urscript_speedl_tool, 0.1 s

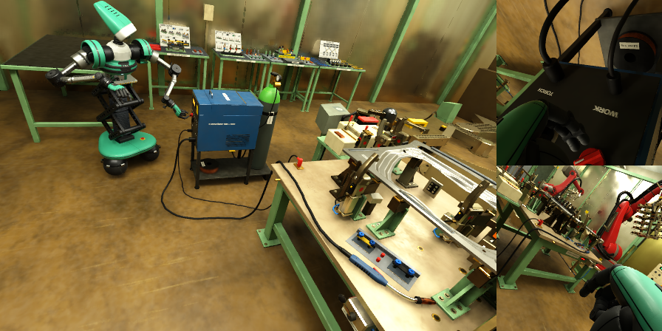R -733 736 1710, 46 87 -20, 79 -50 -35, 50, tips 15 2 124, 15 91 125, 6 43 75, -10 40 66, -22 39 60. L -406 981 2170, 84 24 49, -25 -64 73, 22, tips 15 -28 125, 23 -65 125, 6 -65 126, -10 -40 66, -22 -39 60. Base. Camera 1631, 9 55 83, 99 -15 0

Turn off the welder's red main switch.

speedl(in_tool([0.000, 0.000, 0.000, 0.00, 0.00, 0.00]), a=5) # right
rq_move(122) # right
set_thumb([0.000, 0.000, 0.000]) # right
set_index([0.000, 0.000, 0.000]) # right
set_middle([0.000, 0.000, 0.000]) # right
set_ring([0.000, 0.000, 0.000]) # right
set_little([0.000, 0.000, 0.000]) # right
speedl(in_tool([-0.001, -0.002, 0.024, 0.00, 0.00, 0.00]), a=5) # left
rq_move(197) # left
set_thumb([0.000, 0.000, 0.000]) # left
set_index([0.000, 0.000, 0.000]) # left
set_middle([0.000, 0.000, 0.000]) # left
set_ring([0.000, 0.000, 0.000]) # left
set_little([0.000, 0.000, 0.000]) # left
set_base([0.000, 0.000, 0.00])
